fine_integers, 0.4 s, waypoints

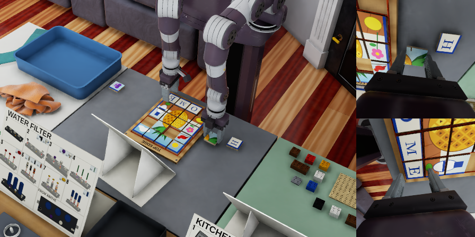R 246 -92 46, 0 0 -100, 100 6 0, 62. L 347 177 39, 0 0 -100, 1 100 0, 50. Base. Camera 1512 750 1389, -60 -38 -70, -56 83 3
24633,-9155,4623,-21553,-22825,-44,6205,34709,17750,3877,170,31390,32,5005,0,0,0

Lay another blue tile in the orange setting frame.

26991,-19114,5761,-13725,-28238,-66,6204,37218,11460,6143,10032,29818,45,4604,-14,2,1
